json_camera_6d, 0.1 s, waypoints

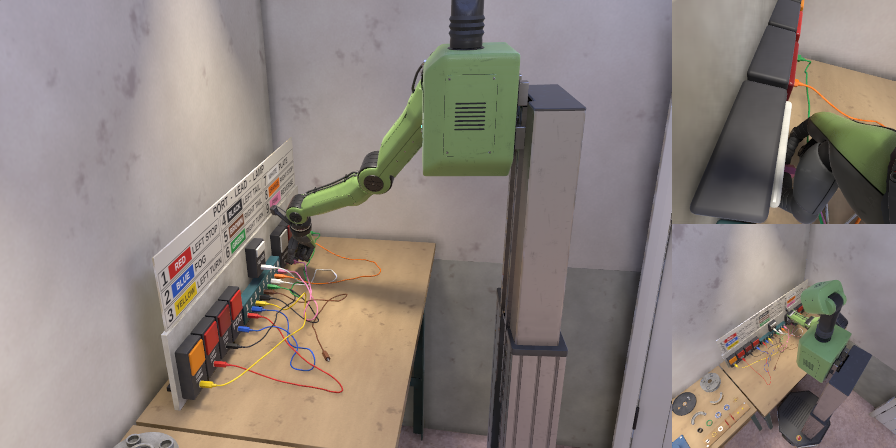R -135 129 1886, -33 92 19, 45 -2 90, 1, tips 16 34 106, 22 55 108, 6 45 62, -10 44 56. Base. Camera 877, -4 -92 -39
{"arm": {"position": [-0.135, 0.129, 1.886], "rotation": [-0.831, -0.380, 0.405, 0.445, -0.019, 0.895], "gripper": 0.001, "thumb": [0.016, 0.034, 0.106], "index": [0.022, 0.055, 0.108], "middle": [0.006, 0.045, 0.062], "ring": [-0.010, 0.044, 0.056]}, "base": [0.000, 0.000, 0.000]}

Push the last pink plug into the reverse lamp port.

{"arm": {"position": [-0.144, 0.127, 1.885], "rotation": [-0.831, -0.386, 0.400, 0.441, -0.019, 0.897], "gripper": 0.000, "thumb": [0.020, 0.052, 0.096], "index": [0.022, 0.039, 0.097], "middle": [0.006, 0.045, 0.062], "ring": [-0.010, 0.043, 0.056]}, "base": [0.000, 0.000, 0.001]}
